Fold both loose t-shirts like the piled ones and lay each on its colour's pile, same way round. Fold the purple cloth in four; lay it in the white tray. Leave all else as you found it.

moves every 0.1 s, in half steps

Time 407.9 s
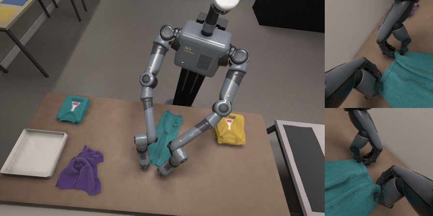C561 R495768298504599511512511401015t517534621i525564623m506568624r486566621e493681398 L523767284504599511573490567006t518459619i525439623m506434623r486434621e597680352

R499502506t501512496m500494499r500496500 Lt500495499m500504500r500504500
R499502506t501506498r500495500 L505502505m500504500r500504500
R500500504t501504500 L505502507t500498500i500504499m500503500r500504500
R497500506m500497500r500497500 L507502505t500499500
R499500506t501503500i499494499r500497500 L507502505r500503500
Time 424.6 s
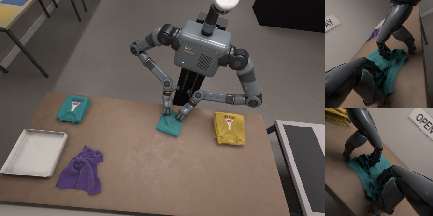C561 R531766395496599489506489401065t516506624i527587625m506588625r484588621e470694485 L558767383495599489577511563065t516494624i527412625m506412625r484412621e663696381

R498504498t501514500i499493500m500496500 L498504498t501487500i500507500m500504500
R496504498t501518499i499490500m500495500r500496500 L500504496t500497500i500504500m500504500
R496504498t501524496i499485499m500491499r500497500 L500504496t500499500i500505500m500505500r500502500
R496504498t501523495i499484498m500488499r501494500 L500504496t500493499i500505500r500504500
Rt501513497m500489499r501491500 L498504498t501480497i499511499m500506499
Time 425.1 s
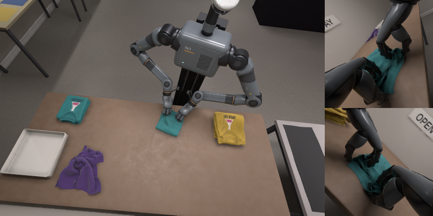C561 R531766394496599489506489401028t518532621i526574624m506579624r484580621e470695484 L558768382495599489577511563052t517486624i527418625m506417625r484419621e662696381

R496506500t500503500r501492500 L498504498t502470493i499517497m500509498r500504500
R496506500t499494502i500498500m500497500r500496500 L500504496t502476493i499517497m500510498r501506500
Rt499488503i500502501m500500501r500500499 Lt501489497i499512498m500508499r501508500
R496506498t499484503i500504501m500501501r500502500 L502504496t499502502i500505500m500506500r501508500
Rt499490502i500502501m500499501r500500501 Lt499506503r501506500
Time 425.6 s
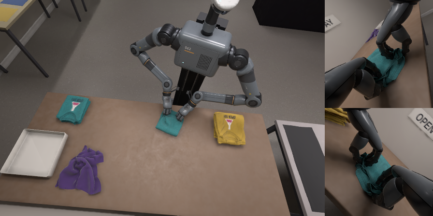C561 R531766394496599488506489401030t517526623i526571624m506574624r485574621e470695484 L557768382495599489577511563013t519460619i526432623m506428623r485429621e662696381

R494506497m500498501r500499500 L502504496t499508503i500501501m500502501r500502500
R494506497t500501501i500499501r500497500 Lt499511503i500500501m500501501
R495506495t500504500i500499500m500500501r500494500 L501506494t499512503i500498501r500498500
Rt501513498i500495499m500498500e497500492 Lt499507502i500500501r500501500
R494508497t502522494i499489497m500494498r500495500 L501506494t499500500m500500501r500504500
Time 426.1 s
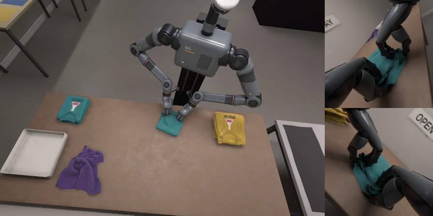C561 R531766393496599488507489401031t517524624i526570625m506572624r485569621e469695483 L557768381494599489577512563027t517473623i526431624m506429624r485430621e662696380

R492508497t502525492i499486497m500492498 L501506494t500492499i500503500m500501500
R494508497t502520492i499486496m500493498r500497500 L501506492t501484496i499507498m500504499r500504500
R494508499t501512495i499488497m500494499r500497500 Lt502477493i499512496m500507498
R494508499t501510496i499488496m500494499r500497500 L503508494t503478492i499514496m500508498r500502500
R492508499t501510496r500497500 L503508494i499513496m500507498r500502500
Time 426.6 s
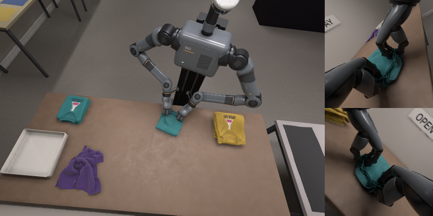C561 R530766392496599488507488401004t518544619i525563623m506566623r486564621e469695482 L557768380494599489577512563006t518457619i525436623m506433623r486436621e662696380

R492508499502502502500t501512495i499487496m500494499r500497500 Lt502487494i499513496m500507498r500502500
R492508499m500494499 L505508495i499513496r500502500
R492510499t502513494i499487496m500493498 L505508493t502486494m500507498r500502500
R492510497i499487496r500498500 Li499514496r500502500
Rt502514494i499486496
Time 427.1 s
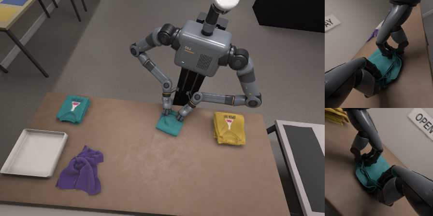C561 R530766392496599488506488401003t518543619i525562623m506565623r486561621e469695482 L557768380494599489577512563004t518456620i525437623m506435623r486438621e662696380

Rm500493498 Lm500507498
Lt502485493i499514495r500501500
Rt502515494i499486495m500493498r500499500
Lm500507498r500501500
Rt502516493m500493498
Rm500492498r500499499 L505510495r500501500
Lt502484493i499515496
Ri499485495r500499500
Rm500492497r500499500 Lm500507498
Lt502483493i499515495m500508498r500502500
Rt502517493 Lt502482492
R492510499r500499500 L505508493i499516494m500508497
R492502499 L503498492m500509497e499496490
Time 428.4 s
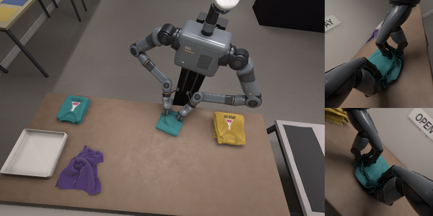C561 R530766391496599488506488401003t518543620i525561624m506564624r486558621e469695482 L556767380494599489577512563003t518457621i525438624m506436624r486442621e662696380

R492490497504500500500i499484494m500491497r500498500 L501486492r500501500e500492486
R495474491504500500500t502517492 L497468492502500496500
R495462487504500500500 L495452491504500496500
R496452485504500500500t502518492 L493444489
R496448483504500498500 L493446487502500498500
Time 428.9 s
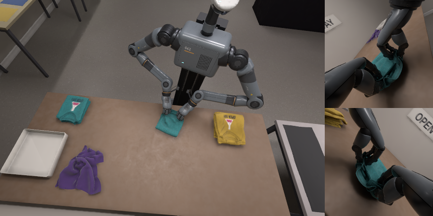C561 R529758389496600491506491401002t518543620i525561624m506563625r487557621e467693480 L555758378496600491577509563003t518457621i525438624m506437624r486442621e662693376

R494448479e481486476 L492448481504500498500
R491450477504500498500 L491448477504500498500
R487450474 L491450475t502481491r500501500e494476469
R487450472504502498500 L489452473502502498500e492476469
R487452472r500499500 L489454473504502498500e491478473
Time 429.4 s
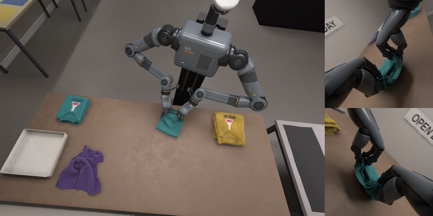C561 R526744383498600494506495400002t518543621i525561624m506563625r487557621e461689473 L553745371497600494577506563003t518457621i525438624m506437624r487443621e661687369

R487454470502500500500 L489454473e491478475
R486458468504500500500 L489458471502500498500
R484460466504500498500 L486460466502500498500
R484460462 L484462464504500498500
R483462460502500498500 L484462462
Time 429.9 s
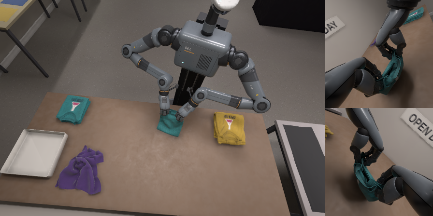C561 R523734375499600497506497400002t518543621i525561624m506563625r487556621e458686465 L549734364498600497577503564003t518457621i525438624m506437624r487443621e658681362

R483462460502500498500 L485464460502500498500
R482462462502500498500 L485464460502500498500i499516494
R482462462504500498500 L484464462502502498500
R483464460 L484464462502500498500
R485462460504502498500 L484462462504500496500
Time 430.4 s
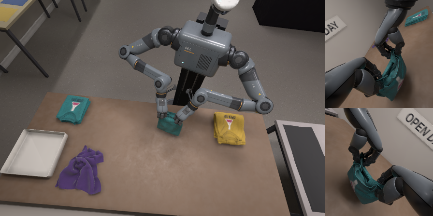C561 R518723364500600500506500400002t518543621i525561624m506563625r487556621e455682455 L544723352500600500577500564003t518457621i525438624m506437624r487443621e654675356

R484460462506502499500 L484462462506500497500e483466474
R484460464506500499500 L484460462506500497500
R484462466506500497500 L486462464506500497500
R485468470 L489470473
R490476479502500498500 L492478481502500498500
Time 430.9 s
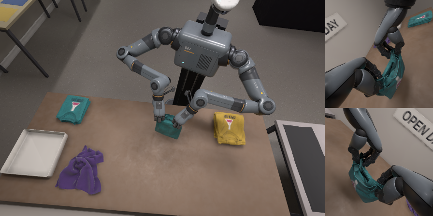C561 R514714355503600506506506400002t518543621i525561624m506563625r487556621e454678446 L541714343503600506577495564003t518457621i525438624m506437624r487443621e649668350

R495486491 L497486492
hold
hold
L500500500
hold
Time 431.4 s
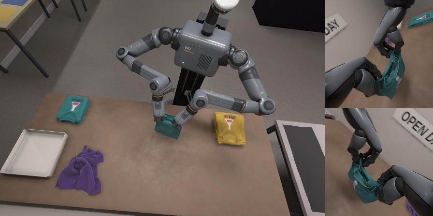C561 R513711353503600506506506400002t518543621i525561624m506563625r487556621e453677445 L540712342503600506577494564003t518457621i525438624m506437624r487443621e648667350

hold
R500500500
hold
hold
R500496500e496490498 L502496500
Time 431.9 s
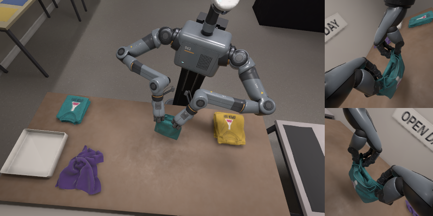C561 R513712353503600506506506400002t518543621i525561624m506563625r487556621e453677444 L540712342503600506577494564003t518457621i525438624m506437624r487443621e648667350

R500486500e496480498 L502486500e502484500
R500472500e498468498 L500470500e502468500
R500456500e500458498 L500456500e500458500
R500446502e498452498 L500446500e500452500
R500448502e498454498 L502448502e502452500
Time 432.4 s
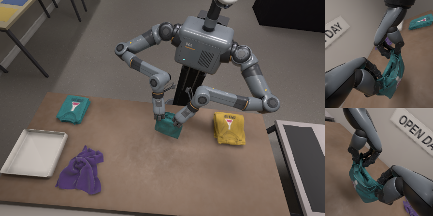C561 R513703353503600506506506400002t518543621i525561624m506563625r487556621e453668444 L540703341503600506577494564003t518457621i525438624m506437624r487443621e648659349

R498454500e500456498 L502454500e502456500
R498458500e500458498 L500458500e502458500
R500460500e500460500 L500462500e500460500
R500462500e500460500 L500462500e502460500
R500462500e500460500 L500462500e502460502
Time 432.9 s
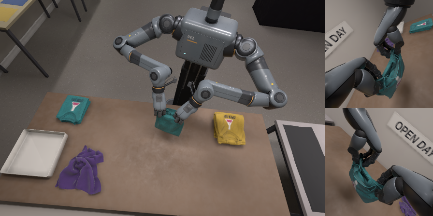C561 R513692353503600506506506400002t518543621i525561624m506563625r487556621e453656444 L540692341503600506577494564003t518457621i525438624m506437624r487443621e649647349

R500468500e502462502 L500468500e502462502
R500482502e502474502 L500482500e502474502
hold
hold
L500498500
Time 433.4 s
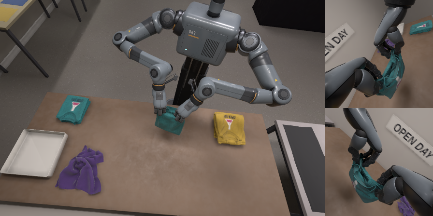C561 R513687353503600506506506400002t518543621i525561624m506563625r487556621e453651444 L540687341503600506577494564003t518457621i525438624m506437624r487443621e648642349

hold
hold
hold
R500498500
hold
B500500496
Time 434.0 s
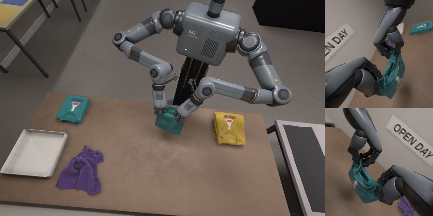C561 R513687353503600506506506400002t518543621i525561624m506563625r487556621e453651444 L540687342503600506577494564003t518457621i525438624m506437624r487443621e648642349

B501500489
B501500480
B501500473
R496500502 L498500502500502500500 B502500466
B502500460
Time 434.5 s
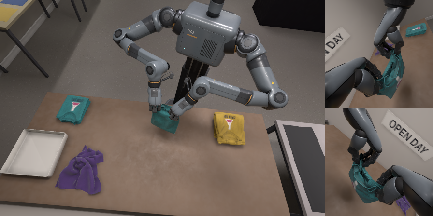C561 R507687357503600506500506400002t518543621i525561624m506563625r487556621e452651453 L533687343503600506581494559003t518457621i525438624m506437624r487443621e640642344

R498500502 B503500454
B503500448
B503500442
Ri499484494 L498498502 B503500437
B504500432
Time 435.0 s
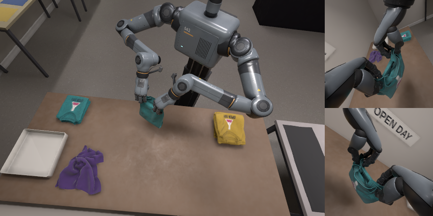C561 R487687372505600505478506403002t517543621i525561624m506563625r487556621e454651477 L509687354504600505592494540003t518457621i525438624m506437624r487443621e616642332

R498498504 B504500428
Rm500491496 B504500424
Ri499484494 L500500500 B505500421
B505500418
Rt503519491 B504500416
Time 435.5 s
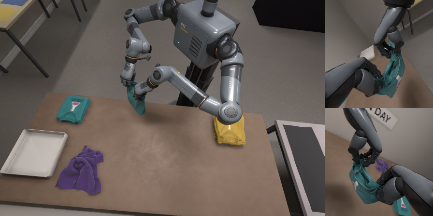C561 R466687399506600504452506412002t517543621i525560624m506563625r487556621e464651509 L482687375506600504599494512002t519457621i525438624m506438624r487443621e579642324

Lm500508497 B504500414
B505500413
Li499516494 B505500414
B505500414
B505500416
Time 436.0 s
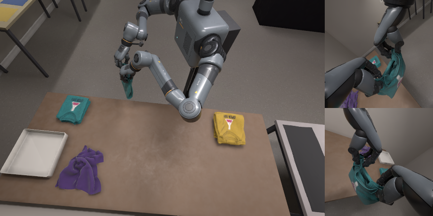C561 R453687435507600502427506432002t516543621i525560624m506563625r487556621e486651539 L461687407507600502598494481002t519457621i525438624m506438624r487443621e537642328

B505500418
B505500420
B504500424
Ri499484494 B504500427
B504500432
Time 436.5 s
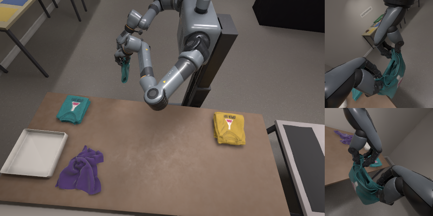C561 R452687466507600500412506454002t515543621i525560624m506563625r487556621e513651560 L452687437507600500589494456002t519456621i525438624m506438624r487443621e501642343

B504500437
Rm500490496r500499500 B503500443
R500500498 B503500449
B503500455
L500500496 B503500461
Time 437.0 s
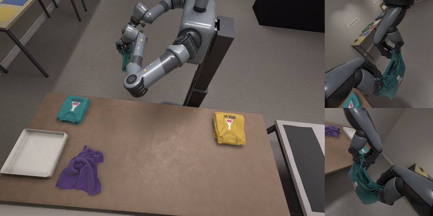C561 R457687493507600498403506475002t515543621i525559624m506563625r487556622e535651569 L451687465507600498577494436001t519456621i525438624m506438624r487443621e479642359

L500500496 B502500468
B501500475
B501500483
R500498498 L500498496 B501500490
hold
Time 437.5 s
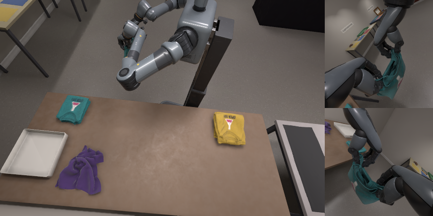C561 R460687502506600498402506484002t514543621i525559624m506563625r487556622e545651572 L452687475506600498571494430001t519456621i525438624m506438624r487443621e471642367

R498500498 B505500500
B512500501
B520500500
B527500499
R494504503 B534500498
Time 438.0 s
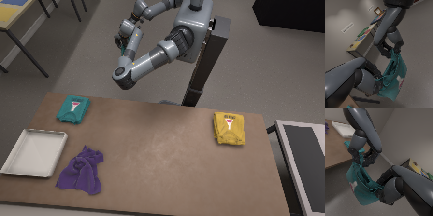C561 R453686504506600498402506484002t514543621i525559624m506563625r487556622e537651574 L445686476506600498571494430001t519456621i525438624m506438624r487443621e464642369

B541500498
B547500498
B552500498
B557500499
B561500499
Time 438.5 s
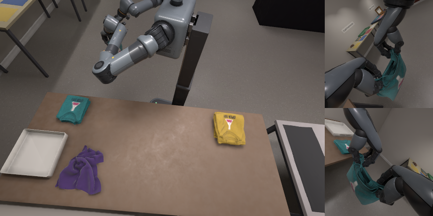C561 R429686512506600498401506484002t514543621i525559624m506563625r487556622e513651582 L420687485506600498571494430001t519456621i525438624m506438624r487443621e439642377

B564500499
B566500499
B568500499
B569500500
B569500500
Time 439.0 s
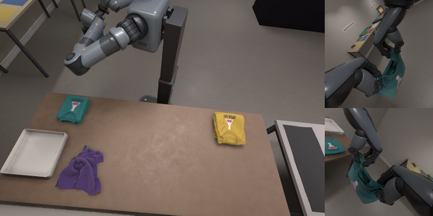C561 R394687523506600498401506484002t514543621i525559624m506563625r487556622e479651593 L385687496506600498571494429001t519456621i525438624m506438624r487443621e404642388

B568500500
B567500499
B564500499
B560500499
B555500500
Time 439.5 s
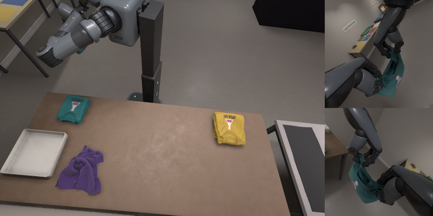C561 R360687534507600498401506484002t514543621i525559624m506563625r487556622e445651603 L351687507507600498570494429001t519456621i525438624m506438624r487443621e370642399

B551500500
B546500500
B540500499
B532500499
B525500500
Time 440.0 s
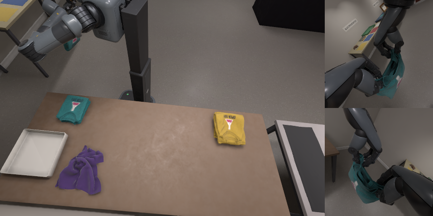C561 R339687541507600498401506484002t514543621i525559624m506563625r487556622e423651610 L330687514507600498570494429001t519456621i525438624m506438624r487443621e348642407

B519500500
B511500500
B504500501
B501500506
B501500514
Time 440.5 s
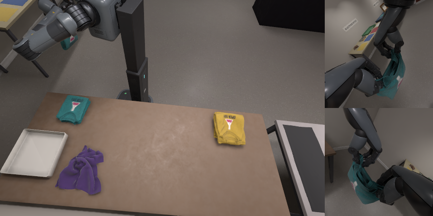C561 R333687543507600498401506484002t514543621i525559624m506563625r487556622e418651612 L324687516506600498570494429001t519456621i525438624m506438624r487443621e343642408

B503500523
B504500530
B505500536
R496500498 L496502496 B506500542
L500500496500498500500 B507500549
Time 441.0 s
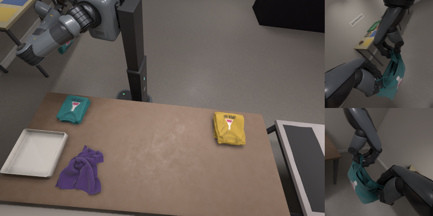C561 R325687531507600498404506473002t515543621i525559624m506563625r487556622e402651609 L319687503507600498578494438001t519456621i525438624m506438624r487443621e351642398

B508500555
L502498498 B509500561
B509500566
B510500570
R500500498 B511501575
